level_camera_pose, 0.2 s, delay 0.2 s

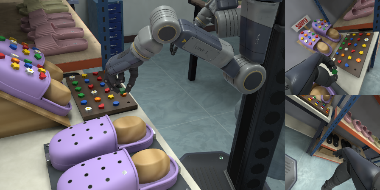R 201 511 1246, 0 100 0, -100 0 -9, 96, tips 15 -12 123, 21 106 124, 4 106 125, -13 107 122, -28 104 102. L -53 412 733, 1 99 10, 98 1 -19, 13, tips 15 -32 124, 24 -59 126, 6 -60 125, -10 -41 57, -22 -41 52. Base. Camera 523, 0 51 86, 100 -1 0
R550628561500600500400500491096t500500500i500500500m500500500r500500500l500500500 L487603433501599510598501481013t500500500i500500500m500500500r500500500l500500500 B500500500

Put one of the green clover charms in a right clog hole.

L482597410501598518600498506000t501492498i499505498m500503498r500499499l500500499
